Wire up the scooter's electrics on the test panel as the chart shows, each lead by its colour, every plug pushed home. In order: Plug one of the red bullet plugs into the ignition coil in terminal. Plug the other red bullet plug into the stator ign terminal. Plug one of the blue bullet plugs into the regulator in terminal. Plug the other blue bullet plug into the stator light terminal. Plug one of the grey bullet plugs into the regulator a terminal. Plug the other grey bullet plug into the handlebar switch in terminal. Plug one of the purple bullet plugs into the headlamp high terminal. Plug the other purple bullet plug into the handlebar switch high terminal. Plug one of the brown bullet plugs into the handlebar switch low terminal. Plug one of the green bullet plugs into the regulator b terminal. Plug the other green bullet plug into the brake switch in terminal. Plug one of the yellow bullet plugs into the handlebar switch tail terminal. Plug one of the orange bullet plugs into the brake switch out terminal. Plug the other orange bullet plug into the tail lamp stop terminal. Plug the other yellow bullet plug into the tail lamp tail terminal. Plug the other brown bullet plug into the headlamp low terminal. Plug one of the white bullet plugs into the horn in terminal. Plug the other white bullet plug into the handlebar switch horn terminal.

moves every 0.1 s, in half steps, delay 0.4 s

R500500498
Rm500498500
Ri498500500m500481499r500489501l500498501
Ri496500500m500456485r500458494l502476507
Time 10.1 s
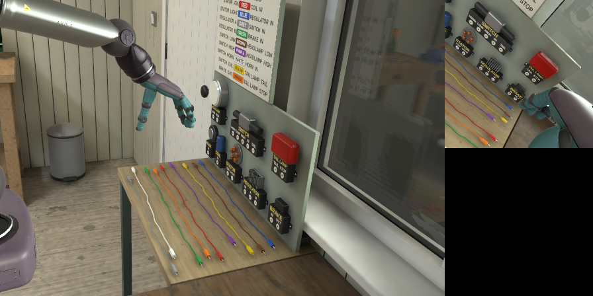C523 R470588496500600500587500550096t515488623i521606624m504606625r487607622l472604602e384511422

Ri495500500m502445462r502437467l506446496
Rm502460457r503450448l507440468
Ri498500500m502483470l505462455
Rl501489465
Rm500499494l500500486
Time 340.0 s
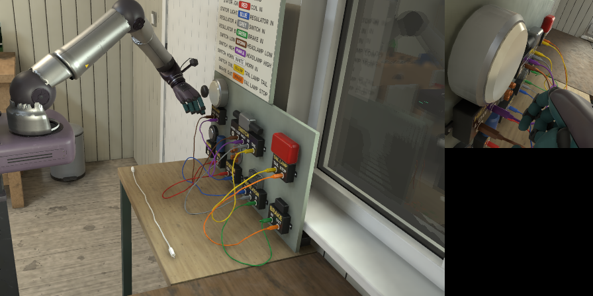C523 R486628631539592505548485414009t517529606i518564608m507543574r490540566l479539560e431536581

R414540465504452504500
R416544467504452504500
R418548466504452504500
R420552468504450504500
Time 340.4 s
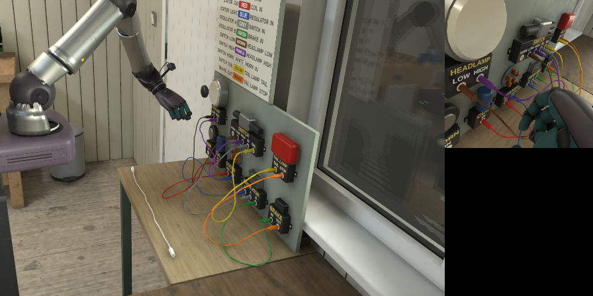C523 R472632626535592517569487429010t517529606i518564608m507543574r490540566l479539560e426526574

R420554470504450504500
R422558470504450504500
R425562472504450504500e532536517
R429564471506452503500
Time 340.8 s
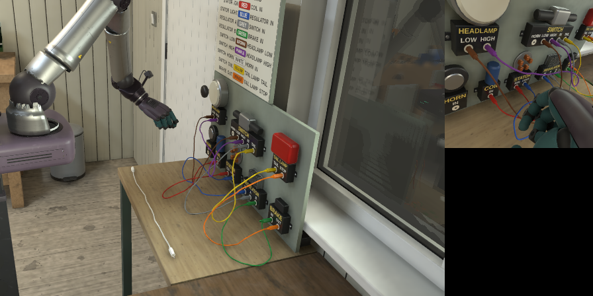C523 R458640621527592528586490451010t517529606i518564608m507543574r490540566l479539560e423522571

R431564473506452501500
R431566475506450503500
R431568475506450503500
R433570479506450503500
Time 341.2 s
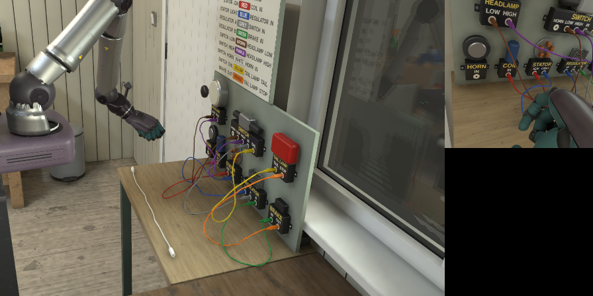C523 R444649617516592536597492477010t517529606i518564608m507543574r490540566l479539560e425524573

R438570482506454503500
R451566495504466502500
R464558504
R481538508
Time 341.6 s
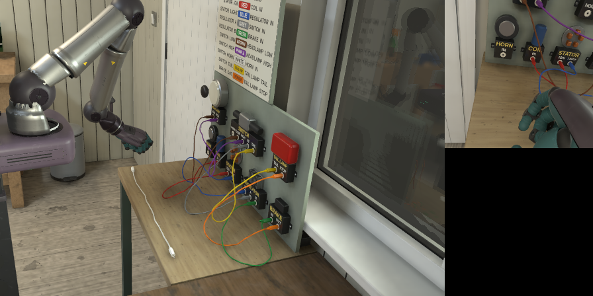C523 R433661613504591542600494505010t517529606i518564608m507543574r490540566l479539560e433535578

hold
hold
hold
hold
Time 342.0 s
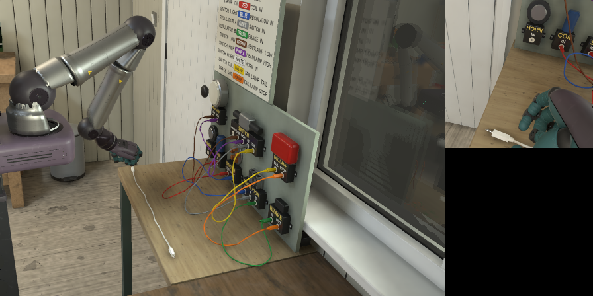C523 R424672612493590544597495526010t517529606i518564608m507543574r490540566l479539560e440550583

R511504507
R522512516
R531522523
R531528523
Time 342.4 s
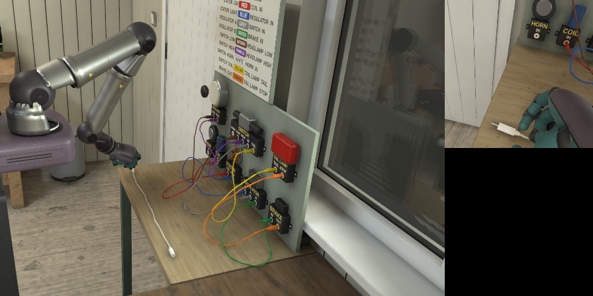C523 R423674612493590544596495526010t517529606i518564608m507543574r490540566l479539560e440554585

R524532518
R515532512
R509530505
R504524502
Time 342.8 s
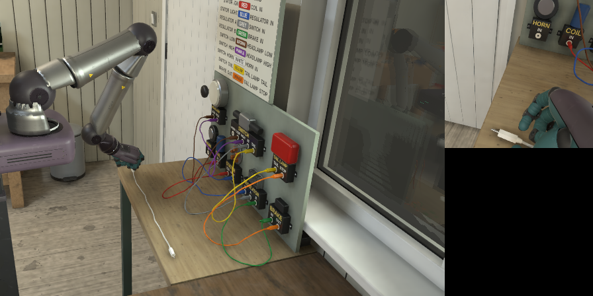C523 R427677616493590544596495526010t517529606i518564608m507543574r490540566l479539560e441555585

R502518498
R500510498
hold
R500502498
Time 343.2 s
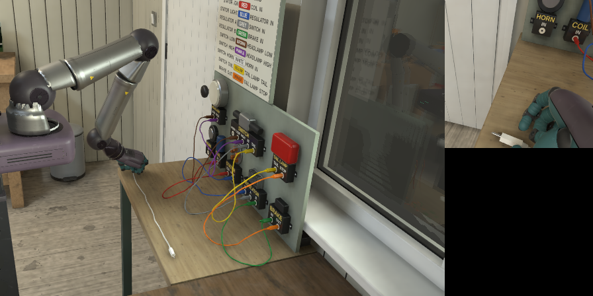C523 R429682618493590544596495526010t517529606i518564608m507543574r490540566l479539560e442558585

Rt500505500i500495500
hold
Ri501495500
Ri501495500
Ri500495500
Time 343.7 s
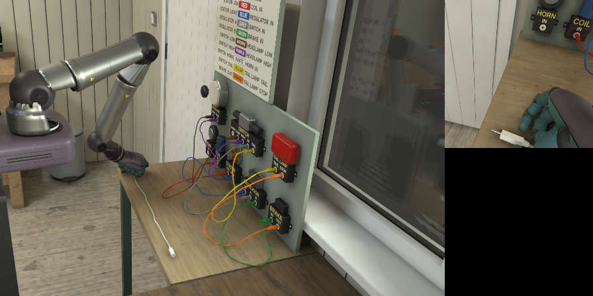C523 R429684618493590544596495526009t518530606i518564608m507543574r490540566l479539560e442561586

Rt499497501i500497500
Rt499499500i500499499m500500499r500500499l500500499
Rt500502499i501498498m500500497r500500497l500500498
R498496498l500500497
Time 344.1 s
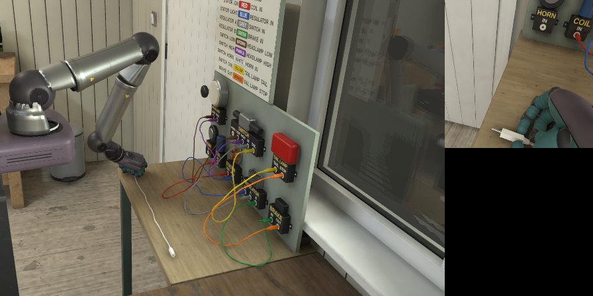C523 R429684618493590544596495526001t518534606i519558608m507543574r490540566l479539560e442561586

R498488498t500503499i501496498m500500497r500500497
R498478498t500503499i500496499m500500497r500500497l501501497
R498470496t500502500i500498500m500500497r500500497
R495464494m500500497r500501498l500501498
R493456495
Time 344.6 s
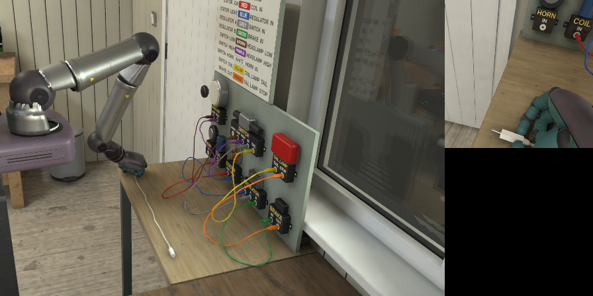C523 R429684618493590543596495526001t518534605i519557607m507544572r490540564l479539558e442561586

R493462495t500503499i500497499
R494474497
hold
R498496498
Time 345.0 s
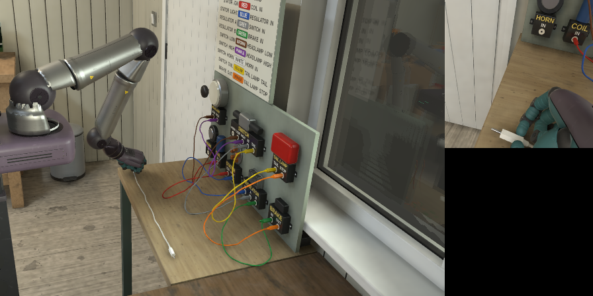C523 R429680617493590544596495526000t518534606i519556608m507544568r490540561l479540555e441557585

hold
hold
R519496504500516502500t500505498i501496498
R539492510500532502500t500505497i501495497m500501498r500501498l500501499
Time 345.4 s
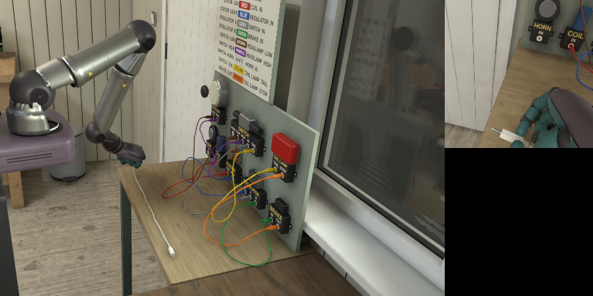C523 R428675617493590544596495526000t518535606i519556608m507544567r490541560l479540554e440552584

R556490516498544502500t500506497l500501498
R560490518498548502500m500500497r500501497
R560490520498550502500m500501498l500501498
R560490520498550504500m500501498r499501498
R562488520498550504500
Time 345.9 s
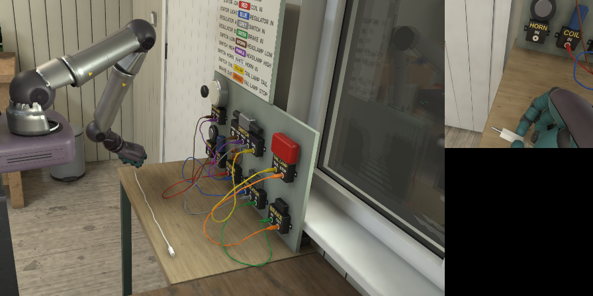C523 R430675618496590544598495519000t518535606i519556608m507544567r490541560l478540554e440551584

R562488520498550502500e496492498
R560488520498550502500
R560490520498550502500
R562490520498548502500
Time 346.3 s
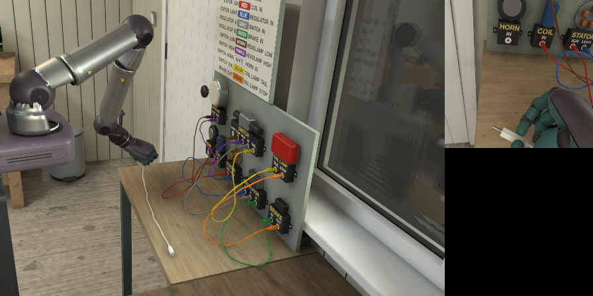C523 R441674621506590543600497491000t518535606i519556608m507545563r490542557l478542551e438548584

R562490520498548502500
R562490520498548504500
R560490520498550504500
R563490522498550504500
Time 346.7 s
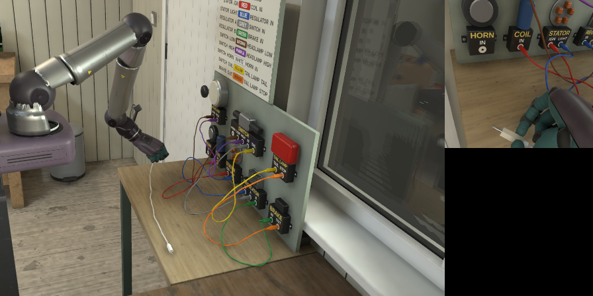C523 R452672625517591539593498464000t518535606i519556608m507545563r490542556l478542551e437547584

R563490522498550502500
R563494522498550502500
R563498522498548502500
R561506524498548502500
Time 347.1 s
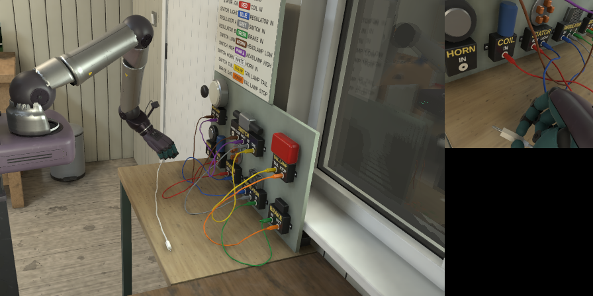C523 R462671628525591532579500439000t518535606i519556608m507545563r490542556l478542551e438549584

R559512524500546502500
R552512521500534502500t501506497i501494497
R542510518500520500500t501507497i502493497
R527506509500508500500t501508496i502492496
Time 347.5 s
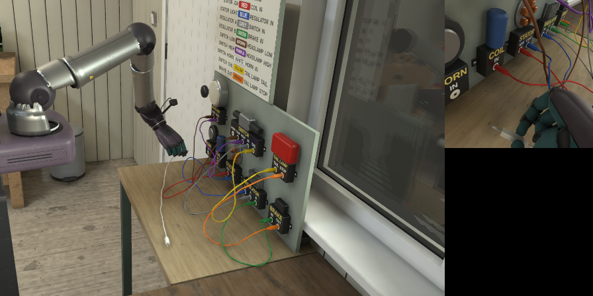C523 R473670632531592523559500419000t518535606i519556608m507545563r490542556l478542551e440555586

Rt500505498i501494497r500501499
hold
hold
hold
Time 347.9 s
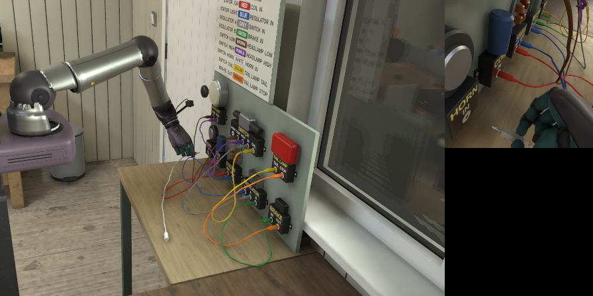C523 R482672636534593515540500408000t518535606i519556609m507545563r490542556l478542551e441565589

R508498503
R519500506502502500500
R525500509
R523502510
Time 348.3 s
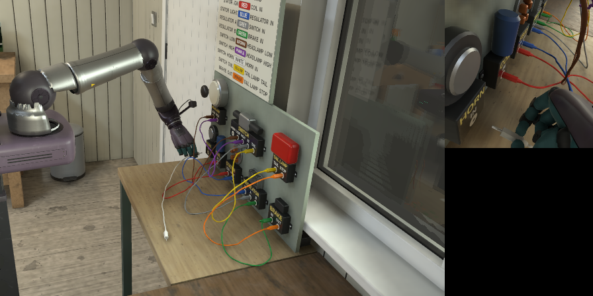C523 R484672637534593515539500408000t518536606i519556609m507545563r490543556l478542551e441567590

R519500508
R515500504
R512498503
R510496501
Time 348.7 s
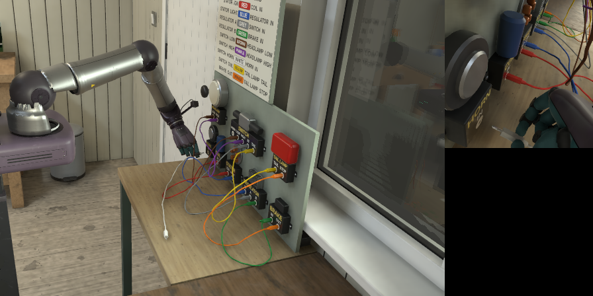C523 R486673638534593515539500408000t518535606i519556609m507545563r490543556l478542551e441568590

R508494501
R504492500
R504490500
R502488498t501505497i501494496
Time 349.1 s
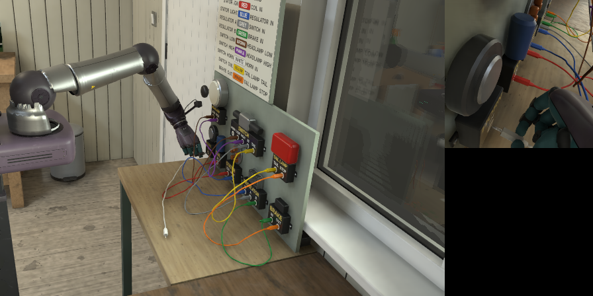C523 R489673639534593515538501408000t518535606i519556609m507545563r490543556l478542551e441570590

Rt501507497i501493496
Rt502508496i502492495
Rt502509495i502491494
Rt502510495i502490494
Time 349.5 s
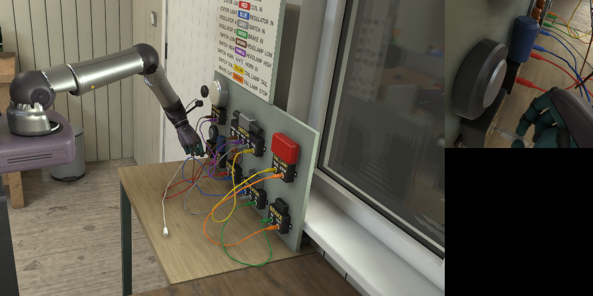C523 R490672640534593515538501408000t517536606i519556609m507545563r490543556l478542551e442570590

Rt502511494i502488493
hold
Ri502489493
hold
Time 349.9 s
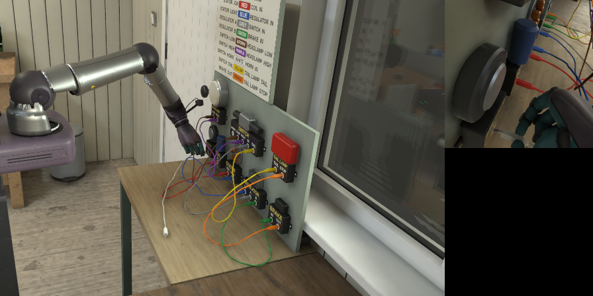C523 R490671640534593515538501408000t518535606i519556609m507545563r490543556l478542551e442570590

Rt502517490i502483488
R502496504t502521487i498479483
R502498504t504521486i499479482
R504498502t506520487i503479484
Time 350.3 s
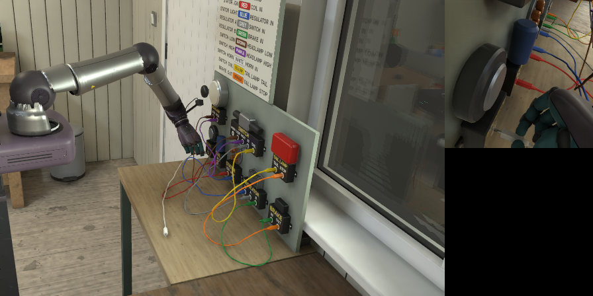C523 R490671640534593515538501408000t518536606i520556609m507545563r490543556l478542551e442570590

R508498501t506516490i503484489m500500499l500500499
R510496501t505515491i503485490
R512496503t506517490i504484489
R515494504t505519488i504482487l501500500
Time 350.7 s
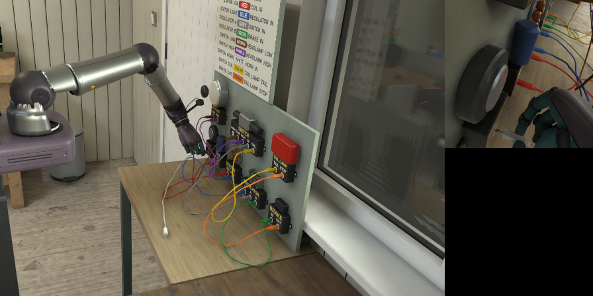C523 R491671640534593515538501408000t516536606i519556609m507545563r490543556l478542551e441570590

R515496504t506521486i505480485
R517494506t505522486i505479484
R519494506t506522486
R521494508m500500501
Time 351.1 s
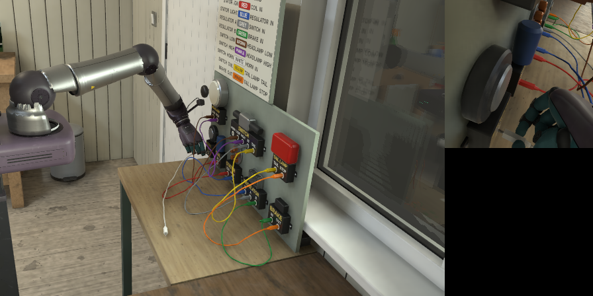C523 R492671641534593515539501408000t517536606i518555609m507545562r490543555l478542550e441571590

R521494508
Rt504521486
hold
hold
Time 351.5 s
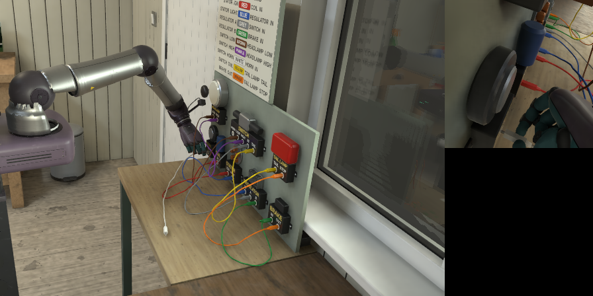C523 R492671641534593515538501408000t516536606i518556609m507545562r490543555l478542550e441572591

hold
hold
R504496500t505517490i504481487
R498496496500500500500t504512494i503486492
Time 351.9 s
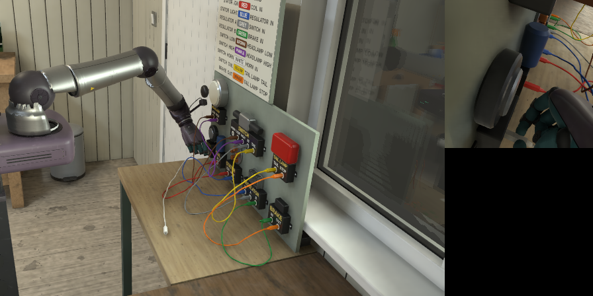C523 R494671642534593515538501408000t515537606i518556609m507545563r490543555l478542550e441573591

R496496496t501504498i501495497
Rt500499500i500501500
Rt500497500i500503500
Rt500494501i500505500
Rt501492501i499508498m500499505r500498504l500498504
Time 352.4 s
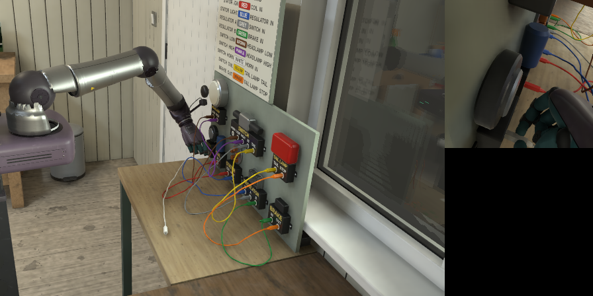C523 R494671641534593515538501408000t515537606i518556610m507545563r490543555l478542550e441573591

Rt502497500i499505498m500498507l500499503
Rm500498508r500498507l501498505
Ri500499500m499500506r500500504l501499503
R498498496t501501500r500500504l500500502
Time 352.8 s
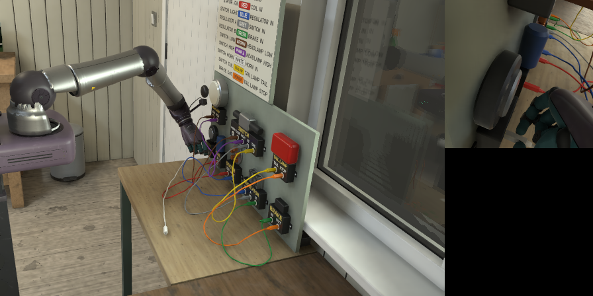C523 R494671641534593514538500407004t515533606i518559610m507545563r490543555l478542550e442572591

Rm500500502r500500502l500500502
R493492495r500500502
R489484493t500495500i500504500m500500501r500500502
R477474488l500500502
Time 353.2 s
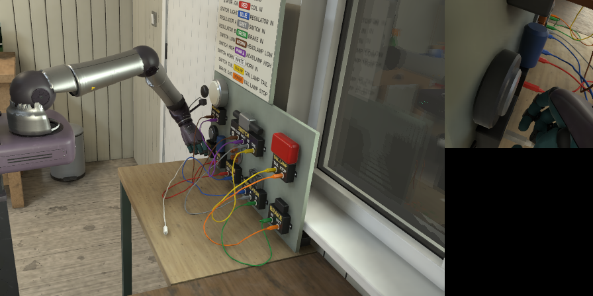C523 R493671641534593514538500408008t517530606i518564608m507543572r490541562l479540556e441572591

R462466482r500499501
R443458474500508500500
R428454463500516500500l501500501
R423460442498526498500
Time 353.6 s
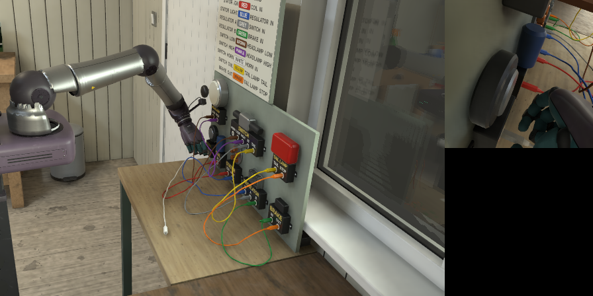C523 R493670641534593514538500408009t517530607i518564608m506543574r490541565l478540558e441571590

R429470419498532498500
R445486395498536498500
R459498380498538498500
R470506370496540498500
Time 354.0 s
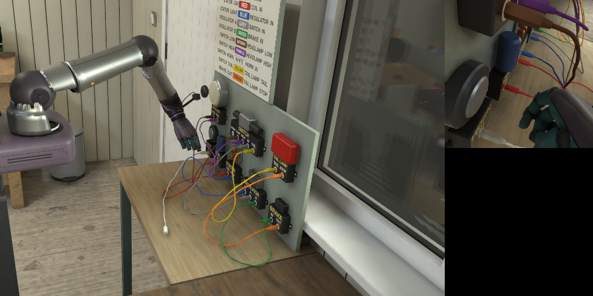C523 R483663637535593513533501406014t517526607i518567608m506543574r490540566l479539559e441560587

R474510368496540498500
R476510368496540498500
R474512368498540500500
R476512368498540500500
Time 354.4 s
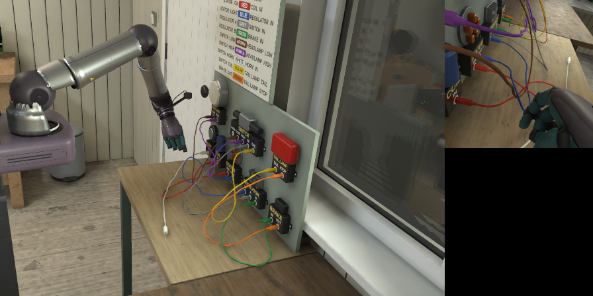C523 R475661623538592506517500401014t517526607i518567608m506543574r490540566l479539560e442554583

R476512368498538498500
R476510368496538498500
R476510370498538498500
R476510370498540498500
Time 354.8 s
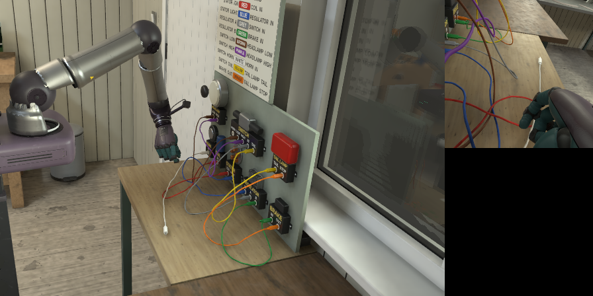C523 R471663601539592496495498400014t517526607i518567608m506543574r490540566l479539560e445550575

R476512370498540498500
R476510370496540498500
R476510370496538498500
R476510370498538500500
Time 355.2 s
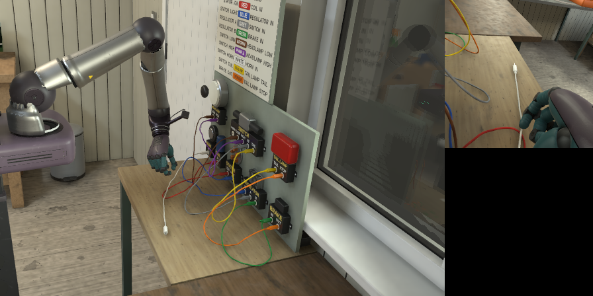C523 R468665579538591486473497404014t517526607i518567608m506543574r490540566l479539560e449547565

R476512372498538498500
R481516381498536498500
R485520395498530498500
R494528422498520500500
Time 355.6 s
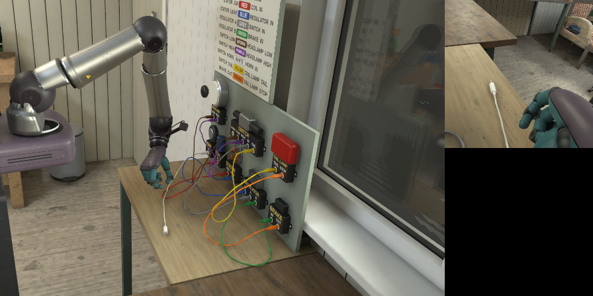C523 R464667554535590475450495414014t517526607i518567608m506543574r490540566l479539560e452545552

R502534447
R505528471
hold
hold
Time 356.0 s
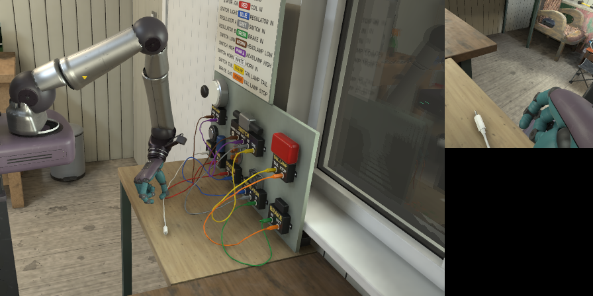C523 R461669537530590468435495424014t517526607i518567608m506543574r490540566l479539560e453545544

hold
hold
R511504487
R524510475
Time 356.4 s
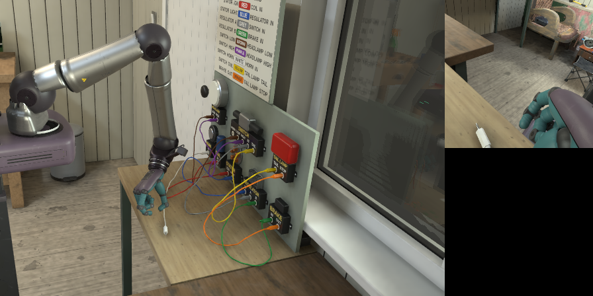C523 R461674530528590467432495427014t517526607i518567608m506543574r490540566l479539560e455548541

R534520464
R534526462
R529532469
R520534476
R511532487
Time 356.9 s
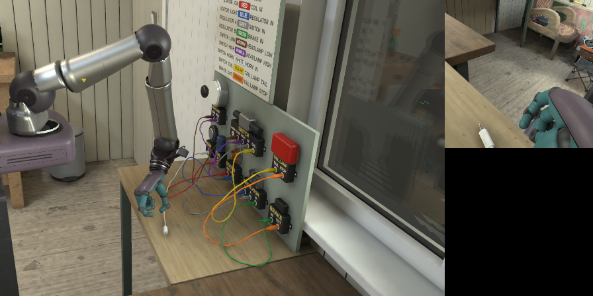C523 R463675528529590467432495427014t517526607i518567608m506543574r490540566l479539560e456549540

R505528493
R500520498
R498514500
R498506500
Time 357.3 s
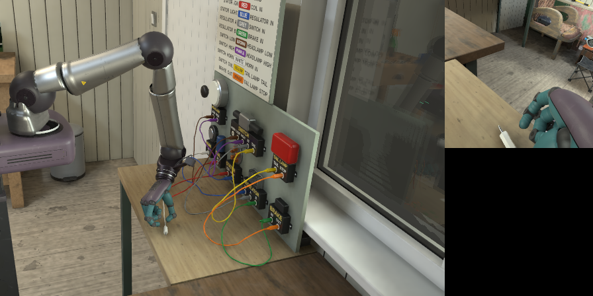C523 R468680523528590467432494427014t517526607i518567608m506543574r490540566l479539560e458553538

hold
R498502498500502500500
Rt499504501i500494500
hold
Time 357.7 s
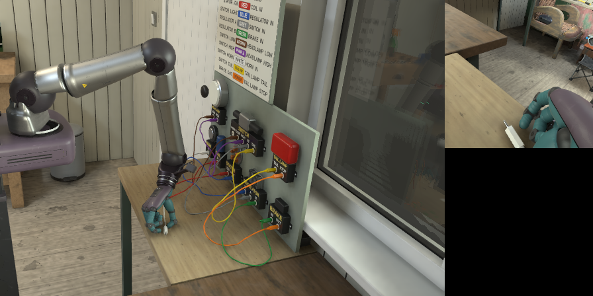C523 R469684522529590467432495427014t517526606i518567608m506543574r490540566l479539560e459557538

R498502498500500500500t500504500i501494499
Rt500503500i501494499
Ri501495500
Rt499498500i500495500
Ri500497500
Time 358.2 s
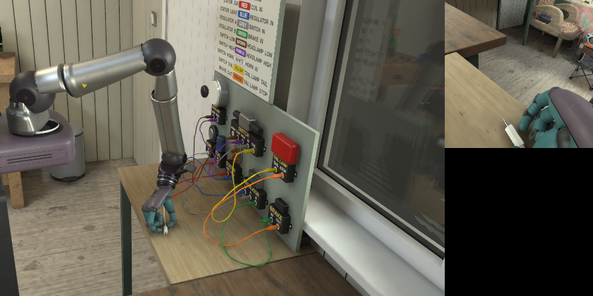C523 R469684523529590467431495427010t518528606i518563608m506543574r490540566l479539560e459557538

Rt499501500i500499499l500500499
Rt500504499i501498498m500500497r500500497l500500497
hold
R498496498t500504499i501497498m500500497r500500497l501500497
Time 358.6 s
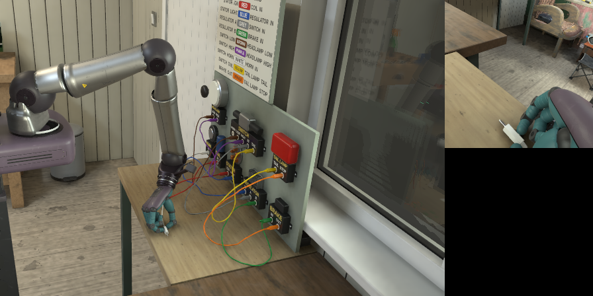C523 R469684522529590467432495427005t518531606i519558608m506543574r490540566l479539560e459557538

R498488498t500502500i500497499m500500497r500500497l501501498
R498478498t500500501i500498500m500500497l500500498
R498470498r500501498l500501498
R496462498t499501500i500497499l500500499
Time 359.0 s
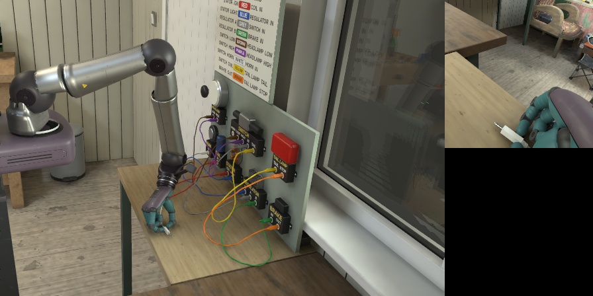C523 R469684522529590467432495427002t518533605i519556607m506543572r490540564l479540557e459557538

R492458497
R492462497t500502499
R494476497
hold
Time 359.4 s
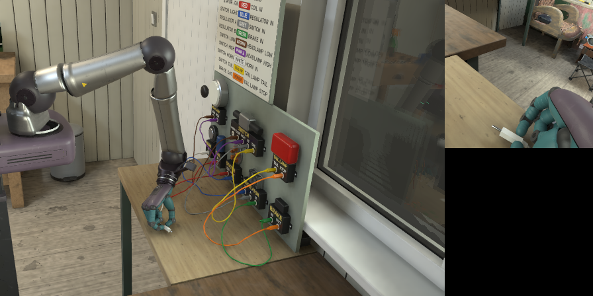C523 R469682522529590467431495427001t518533606i519555608m506543568r490540561l479540555e458555538

Rl500500501
hold
hold
R506482519500490500500t500504498i501496498m500501499l501500499
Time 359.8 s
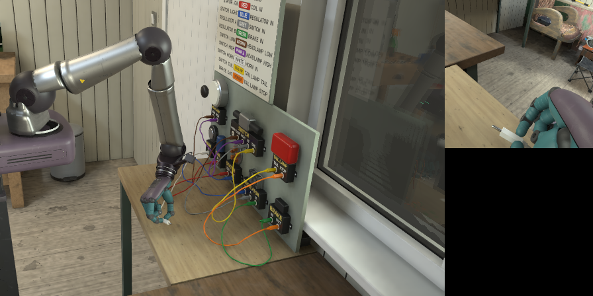C523 R468675522529590467432495427000t518534606i519555608m506543568r490541560l479540554e456549536

R516464541500478502500i501495498m500501498r500501498l501501498
R527444566498464502500t501505498m500500497
R533434579498458502500i501494498m500500497r500501497l500501498
R538428589498452502500l500500498
R538424593498452502500
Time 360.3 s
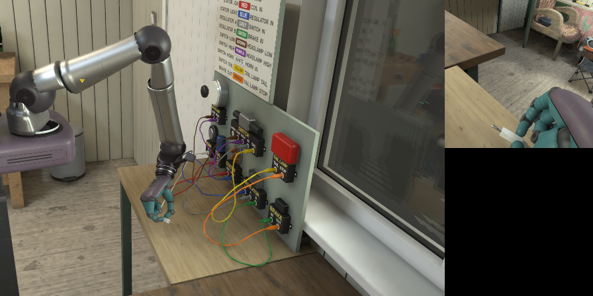C523 R469673524530590468435495424000t518534606i519555608m506544567r490541560l479541554e455547538

R538424595498450504500i501495497m500501499r499501499l500500499
R540424594498450504500
R540426594498450504500
R542426594498450502500
